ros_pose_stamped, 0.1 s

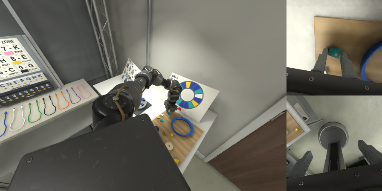R 304 -88 332, 0 0 -100, 0 -100 0, 110. L 513 498 29, 0 0 -100, 17 -99 0, 31. Base. Head 67 41. Camera 83 78 721, 29 69 -66, 92 -39 0
right_pose: {position: {x: 0.3041, y: -0.0882, z: 0.3319}, orientation: {x: -1.000, y: 0.001, z: 0.000, w: 0.000}}
right_gripper: {position: 0.1100}
left_pose: {position: {x: 0.5131, y: 0.4976, z: 0.0286}, orientation: {x: 0.996, y: 0.085, z: 0.001, w: 0.001}}
left_gripper: {position: 0.0308}
base: {forward: 0.0000, left: 0.0000, turn_left: 0.000}
head: {pan: 1.170, tilt: 0.718}

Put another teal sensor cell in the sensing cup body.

right_pose: {position: {x: 0.3039, y: -0.0882, z: 0.3319}, orientation: {x: -1.000, y: 0.001, z: 0.000, w: 0.000}}
left_pose: {position: {x: 0.5125, y: 0.4975, z: 0.0278}, orientation: {x: 0.996, y: 0.084, z: 0.001, w: 0.001}}
left_gripper: {position: 0.0143}
